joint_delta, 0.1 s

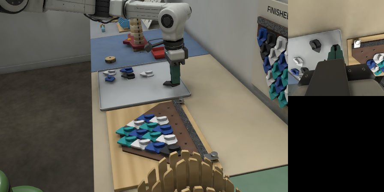R joints -43 73 89 87 -71 -89 -43, 867 -31 869, 0 1 -100, 0 -100 -1, 6. Torso joints 436. Base. Camera 627 -957 1334, 11 87 -48, 98 -18 -10

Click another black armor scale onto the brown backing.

R529491495570507472414494
